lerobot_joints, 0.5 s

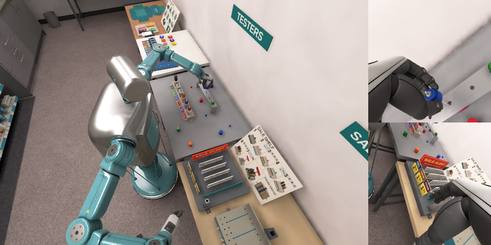R joints 124 116 -114 108 113 -80 -67, 280 -484 188, 0 0 -100, 51 86 0, 96, tips 15 -12 123, 21 106 124, 4 106 125. L joints 85 82 -93 107 51 -57 64, 483 469 148, 0 -1 -100, -91 -41 0, 19, tips 15 -28 124, 25 -61 126, 6 -64 125. Torso joints 342. Base. Camera 355 -535 1114, -4 56 -83, 100 4 -2
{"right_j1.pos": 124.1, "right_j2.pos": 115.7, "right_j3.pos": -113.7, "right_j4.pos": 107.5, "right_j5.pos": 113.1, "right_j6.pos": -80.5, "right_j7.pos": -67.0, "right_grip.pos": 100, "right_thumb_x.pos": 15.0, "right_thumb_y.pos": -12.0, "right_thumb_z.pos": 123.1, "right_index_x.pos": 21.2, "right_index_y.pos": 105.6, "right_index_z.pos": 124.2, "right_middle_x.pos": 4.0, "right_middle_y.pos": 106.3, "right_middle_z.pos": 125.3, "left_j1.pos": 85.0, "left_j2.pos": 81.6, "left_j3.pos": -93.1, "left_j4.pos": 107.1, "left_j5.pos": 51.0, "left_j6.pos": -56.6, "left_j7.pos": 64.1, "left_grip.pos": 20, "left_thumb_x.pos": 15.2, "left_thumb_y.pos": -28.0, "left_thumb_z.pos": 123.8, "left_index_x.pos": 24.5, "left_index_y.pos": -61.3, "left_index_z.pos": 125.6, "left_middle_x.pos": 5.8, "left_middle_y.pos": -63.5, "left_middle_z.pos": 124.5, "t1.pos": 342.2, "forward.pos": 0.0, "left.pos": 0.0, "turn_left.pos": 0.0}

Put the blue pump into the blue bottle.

{"right_j1.pos": 124.1, "right_j2.pos": 115.6, "right_j3.pos": -113.6, "right_j4.pos": 107.5, "right_j5.pos": 113.1, "right_j6.pos": -80.5, "right_j7.pos": -67.0, "right_grip.pos": 100, "right_thumb_x.pos": 15.0, "right_thumb_y.pos": -12.0, "right_thumb_z.pos": 123.1, "right_index_x.pos": 21.2, "right_index_y.pos": 105.6, "right_index_z.pos": 124.3, "right_middle_x.pos": 4.0, "right_middle_y.pos": 106.3, "right_middle_z.pos": 125.3, "left_j1.pos": 96.7, "left_j2.pos": 90.0, "left_j3.pos": -92.5, "left_j4.pos": 121.7, "left_j5.pos": 52.9, "left_j6.pos": -81.3, "left_j7.pos": 80.5, "left_grip.pos": 5, "left_thumb_x.pos": 17.0, "left_thumb_y.pos": -43.9, "left_thumb_z.pos": 119.9, "left_index_x.pos": 22.5, "left_index_y.pos": -51.2, "left_index_z.pos": 122.5, "left_middle_x.pos": 5.8, "left_middle_y.pos": -56.4, "left_middle_z.pos": 122.5, "t1.pos": 341.9, "forward.pos": -0.2, "left.pos": 0.2, "turn_left.pos": 0.0}
